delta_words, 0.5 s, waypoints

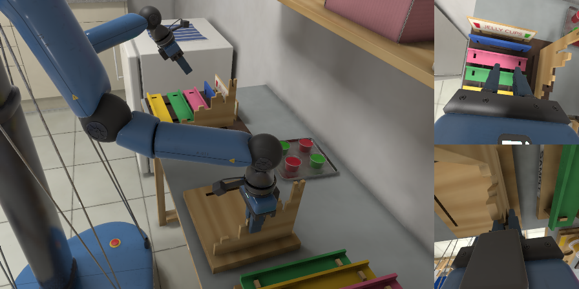R 117 634 538, 2 100 3, 31 2 -95, 13. L -89 530 1182, 51 84 18, 33 0 -94, 30. Base. Camera 738, 3 60 80, 100 -5 0

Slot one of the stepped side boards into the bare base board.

R right 1 down 1 close 12 L right 0 B500500500
